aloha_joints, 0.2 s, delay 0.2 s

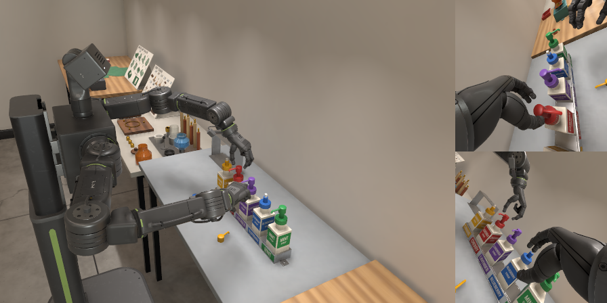R joints 89 112 -92 115 143 -32 -60, 421 -422 203, 46 27 -85, 73 43 53, 45, tips 13 11 105, 20 69 105, 5 68 106, -8 34 55, -18 33 50. L joints 100 -10 -91 59 87 -57 20, 542 -222 208, 0 0 -100, -61 80 0, 35, tips 13 -15 105, 20 -62 105, 6 -62 106, -8 -34 55, -18 -33 50. Torso joints 639. Base. Camera -46 -1177 829, 43 78 -45, 88 -47 4
[1.738, -0.179, -1.586, 1.033, 1.526, -0.997, 0.353, 0.43, 0.013, -0.015, 0.105, 0.020, -0.062, 0.105, 0.006, -0.062, 0.106, -0.008, -0.034, 0.055, -0.018, -0.033, 0.050, 1.550, 1.954, -1.607, 2.006, 2.493, -0.559, -1.040, 0.56, 0.013, 0.011, 0.105, 0.020, 0.069, 0.105, 0.005, 0.068, 0.106, -0.008, 0.034, 0.055, -0.018, 0.033, 0.050, 0.639, 0.000, 0.000, 0.000]

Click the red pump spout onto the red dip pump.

[1.707, -0.165, -1.604, 1.065, 1.496, -0.972, 0.376, 0.22, 0.013, -0.023, 0.105, 0.020, -0.052, 0.105, 0.006, -0.052, 0.106, -0.008, -0.034, 0.055, -0.017, -0.033, 0.050, 1.550, 1.954, -1.610, 2.006, 2.493, -0.559, -1.042, 0.56, 0.013, 0.011, 0.105, 0.020, 0.069, 0.105, 0.005, 0.068, 0.105, -0.008, 0.034, 0.054, -0.018, 0.033, 0.049, 0.639, 0.000, 0.000, 0.000]
